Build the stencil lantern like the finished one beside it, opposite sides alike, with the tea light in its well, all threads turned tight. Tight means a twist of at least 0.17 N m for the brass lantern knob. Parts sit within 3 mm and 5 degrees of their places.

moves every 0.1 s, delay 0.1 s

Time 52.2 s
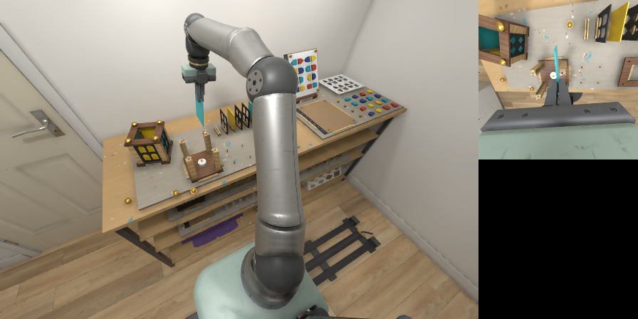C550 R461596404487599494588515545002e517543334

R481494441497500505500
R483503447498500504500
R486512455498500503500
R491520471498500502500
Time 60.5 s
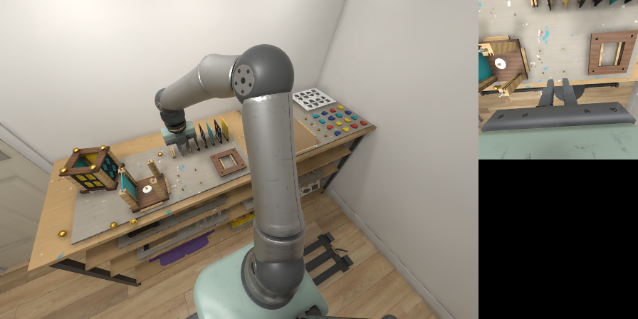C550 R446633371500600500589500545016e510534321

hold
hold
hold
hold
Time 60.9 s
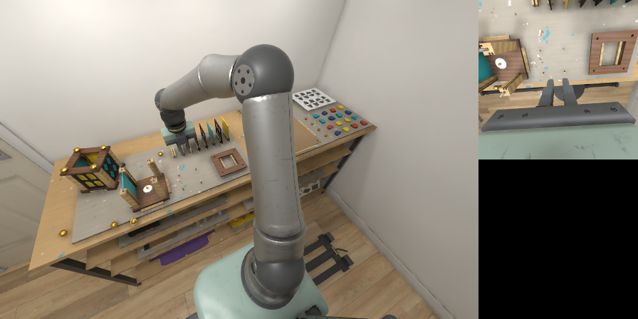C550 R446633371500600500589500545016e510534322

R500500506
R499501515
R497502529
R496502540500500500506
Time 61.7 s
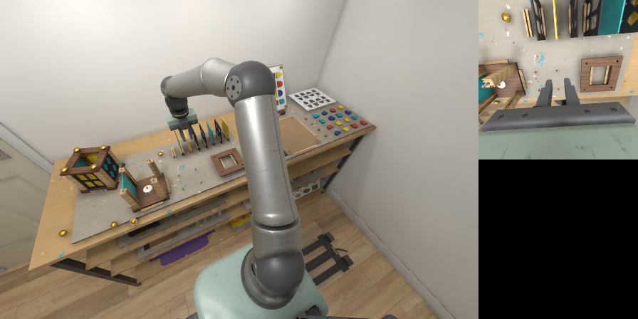C550 R444635400500600500589500545022e504551340

R496510555
R496513548
R497517534
R498520520
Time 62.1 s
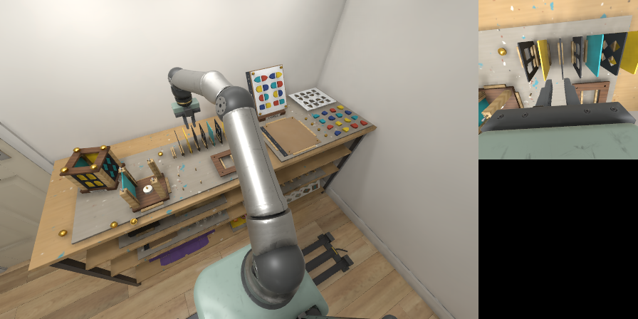C550 R442639422500600499590500544022e495571351

R499516509
R500511503
R500506500
hold
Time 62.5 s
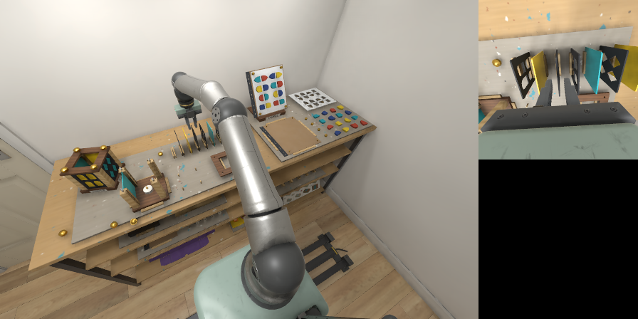C550 R442646426500600500590500544022e494575353

hold
R500499500
R500501500
R500508500e502504503
R500516500e502507504
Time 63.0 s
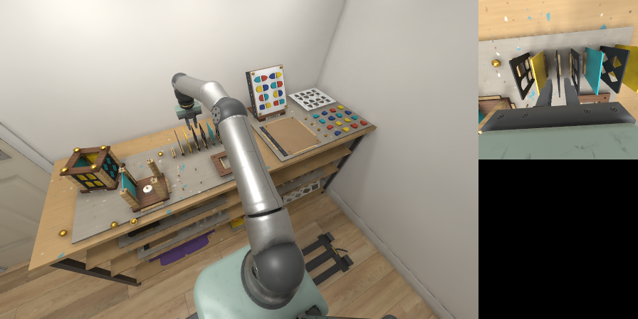C550 R442646426500600500590500544022e495576353

R499516501e501506503
R499510500e500504502
R500505500
hold
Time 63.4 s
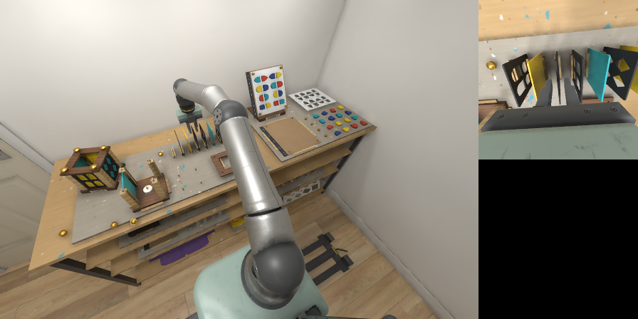C550 R442652426500600500590500544022e495578354

R500500500500500500478
hold
hold
hold
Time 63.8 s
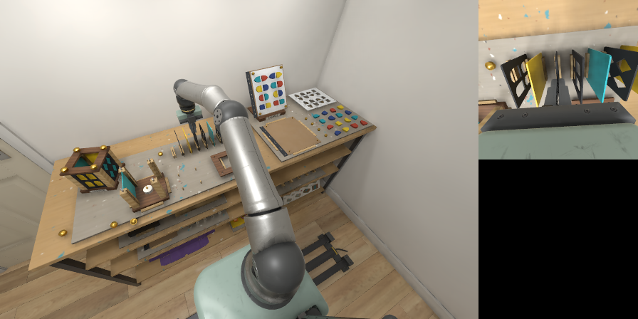C550 R442652426500600500590500544002e495578354

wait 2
R500493500
R500485500
R499472500
R499461499
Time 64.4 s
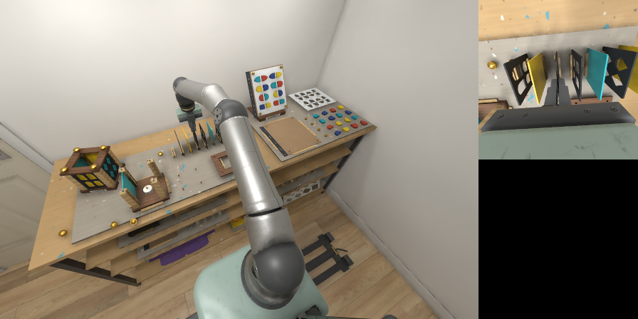C550 R442648426500600500590500544002e494576353

R497450495
R493444489499500501500
R484448477499500502500
R477457465499500503500
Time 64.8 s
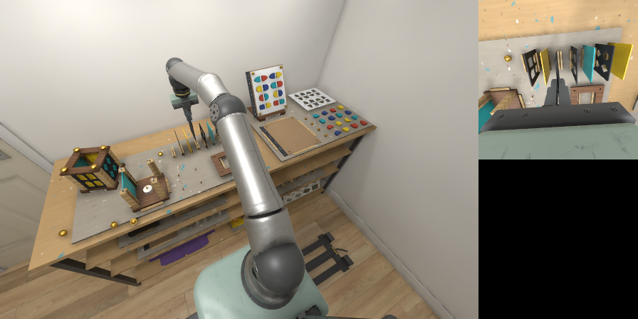C550 R439625422499600499590502544002e493567348

R472467457498500504500
R469475453497500504500e504473481
R466482450497500504500
R465486449497500505500
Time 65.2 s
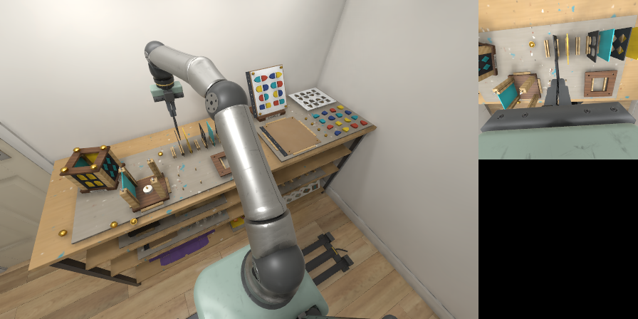C550 R426612403493600497590508544002e494554339

R465489448497500505500
R465490448497500505500
R466490448498500505500
R466491449498500505500
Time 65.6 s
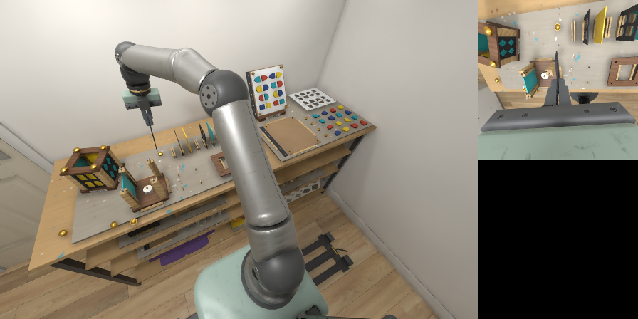C550 R411607380486599493589516543002e493546330

R465494449498500504500e494491486
R465499449498500504500
R470507455498500503500
R476515463499500502500
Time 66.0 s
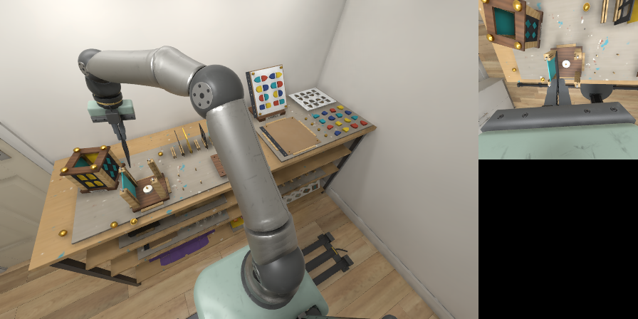C550 R396606357480597490588522543002e489543324

R484522476499500501500
R492523488
R498518497
R500512500
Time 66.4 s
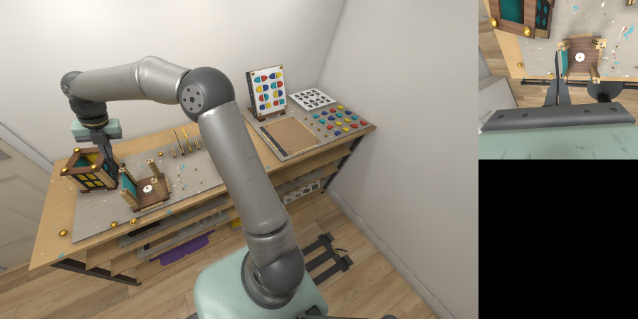C550 R390614348479597489587524542002e486543323

R500506500
hold
hold
hold
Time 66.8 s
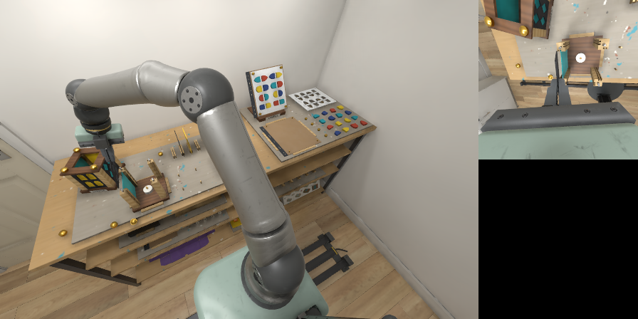C550 R390617348479597489587524542002e486544324

R501505500
R501510500
R500509500
R500504500
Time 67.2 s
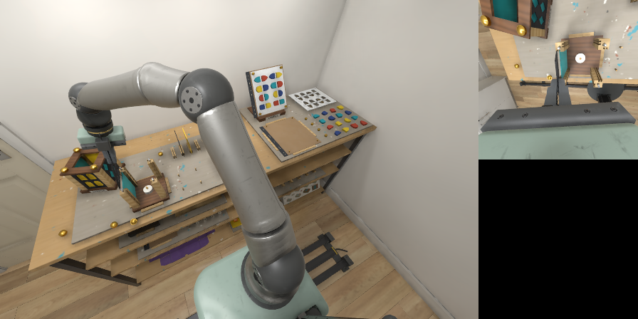C550 R390620348479597489587524542002e486544324

R502502501
R503502502
R503502502501500498500
R501502500502500496500
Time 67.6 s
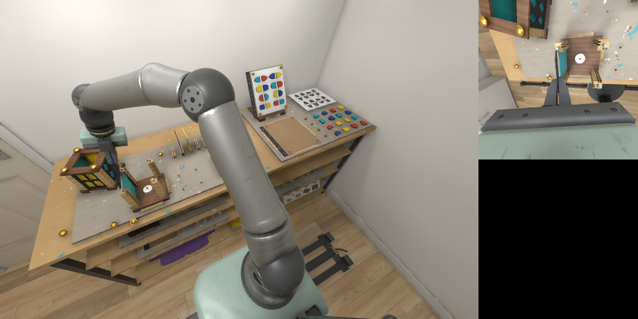C550 R391620349479597489587524542002e486544324

R496500498504500493500
R491500496505500490500
R487500494506499488500
R488500494506499488500
